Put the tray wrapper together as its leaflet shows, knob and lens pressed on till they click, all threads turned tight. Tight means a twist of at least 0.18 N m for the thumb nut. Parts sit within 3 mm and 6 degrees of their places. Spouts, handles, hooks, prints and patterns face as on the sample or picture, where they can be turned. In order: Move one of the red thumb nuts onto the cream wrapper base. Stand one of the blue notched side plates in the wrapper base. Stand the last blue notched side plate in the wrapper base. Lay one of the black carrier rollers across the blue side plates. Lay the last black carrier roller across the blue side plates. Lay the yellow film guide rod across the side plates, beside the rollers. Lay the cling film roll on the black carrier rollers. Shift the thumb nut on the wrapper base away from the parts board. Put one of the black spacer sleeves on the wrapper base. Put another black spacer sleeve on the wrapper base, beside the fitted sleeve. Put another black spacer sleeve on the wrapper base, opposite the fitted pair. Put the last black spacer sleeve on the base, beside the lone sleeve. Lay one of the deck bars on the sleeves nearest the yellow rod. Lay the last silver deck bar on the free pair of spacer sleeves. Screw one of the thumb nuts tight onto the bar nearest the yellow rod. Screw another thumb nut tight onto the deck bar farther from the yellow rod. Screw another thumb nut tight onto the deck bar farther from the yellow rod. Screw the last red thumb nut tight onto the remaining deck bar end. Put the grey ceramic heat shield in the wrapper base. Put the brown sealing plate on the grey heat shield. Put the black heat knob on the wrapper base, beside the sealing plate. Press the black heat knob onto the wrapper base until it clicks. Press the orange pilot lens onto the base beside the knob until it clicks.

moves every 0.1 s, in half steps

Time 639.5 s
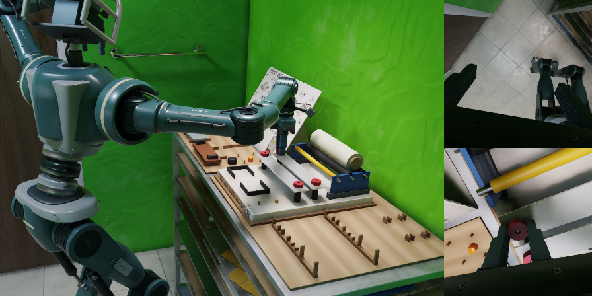C522 R551641586500600500512500401025e518595519 L373583700500600500575500434110e316540651

R500498500499546498500
R500498500500546500500
R500498500498548501500
R500498500498548501500
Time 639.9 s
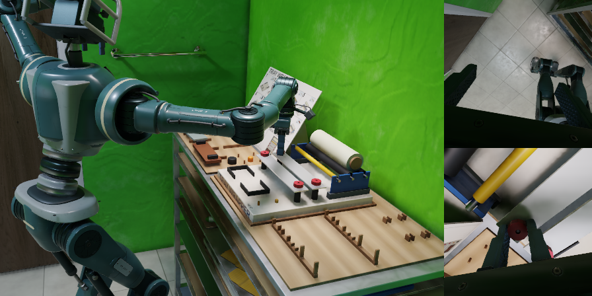C522 R551641586500600500477500403025e518595519 L373583700500600500575500434110e316540651

R500498500500546500500
R500498500500546500500
R500498500498548501500
R500498500498548501500
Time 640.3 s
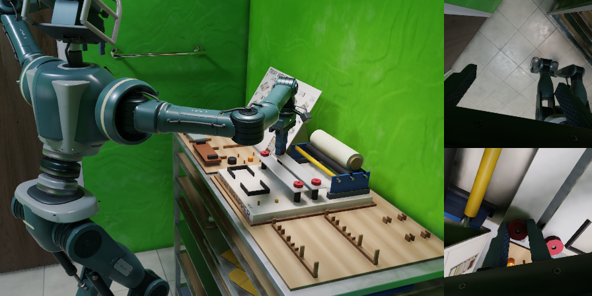C522 R551641586500600500445500417025e518595519 L373583700500600500575500434110e316540651

R500498500499546498500
R500498500499548498500
R500498500500548500500
R500498500500546500500e500492500 Le499500498
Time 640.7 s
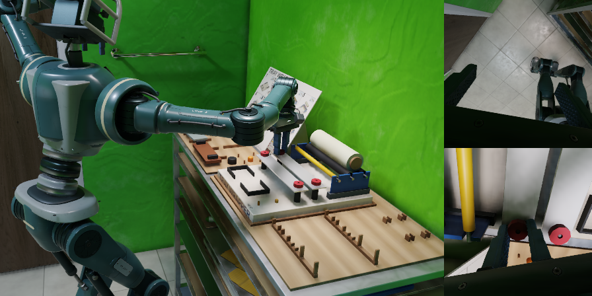C522 R551641586500600500420500440025e518595519 L373583700500600500575500434110e316540651

R500498500500536500500
R500500500500498500500
hold
hold
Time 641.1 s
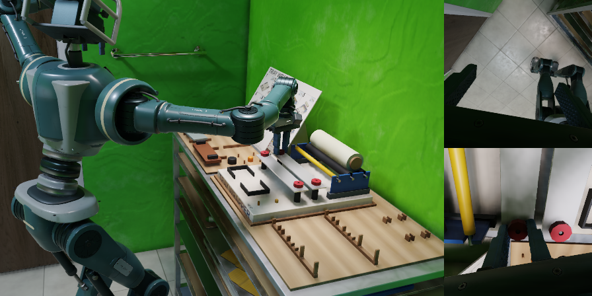C522 R551641586500600500417500444025e518594519 L373583700500600500575500434110e316540651

hold
hold
R500500500500498500512
hold
hold
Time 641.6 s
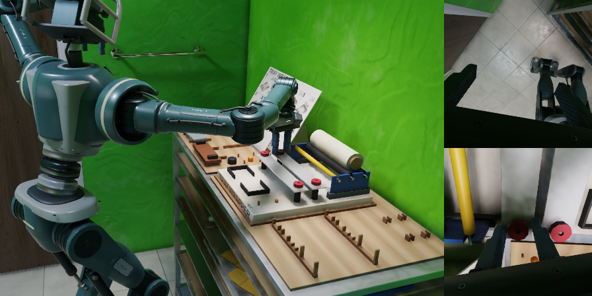C522 R551641586500600500418500443037e518594519 L373583700500600500575500434110e316540651

hold
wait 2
R500486500
R498470501500498500500
R488466512500488500500
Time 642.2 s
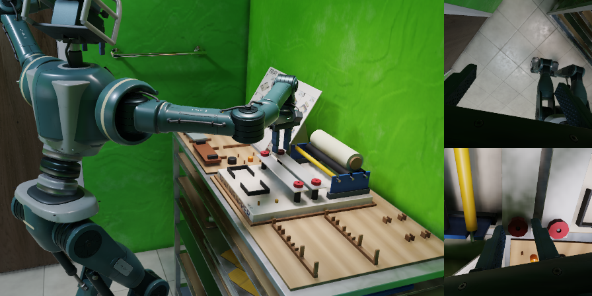C522 R551638586500600500418500442037e518594519 L373583700500600500575500434110e316540651

R478472524500476500500
R471486533500468500500
R469496537500464500530
R467502538500462500500
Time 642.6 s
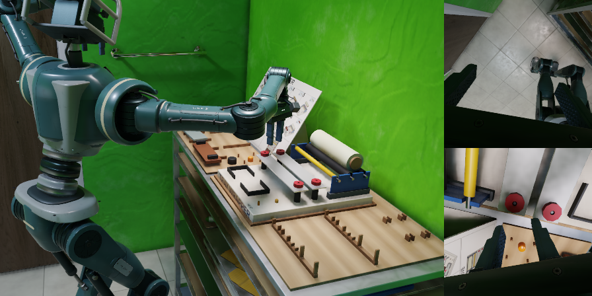C522 R545634592500600500433500426037e518593523 L373583700500600500575500434110e316540651

R465504538500462500500
R465504538500464500500
R465504538500464500500
R465504538500462500500
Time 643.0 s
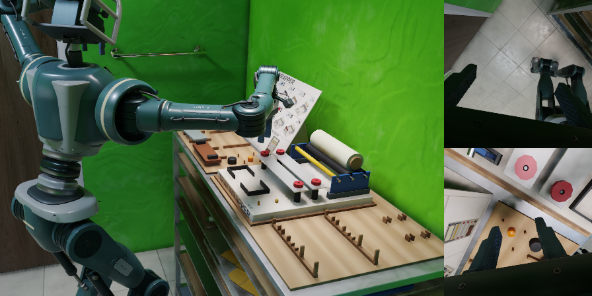C522 R537635601501600500456500410052e519593529 L373583700500600500575500434110e316540651

R468504539500462500500
R468504539500464500500
R465506538500462500500
R467506538500462500500
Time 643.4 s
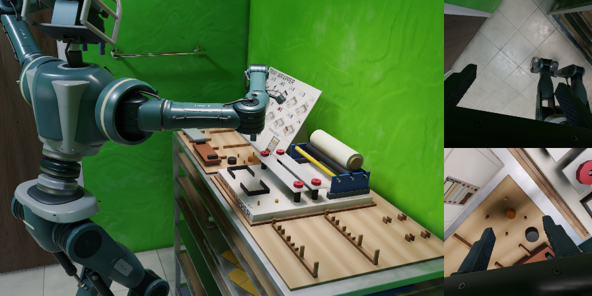C522 R531636608501600500480500402067e520594536 L373583700500600500575500434110e316540651

R467504538501462502500
R467504538501464502500
R465504538500464500500
R467504538500464500500
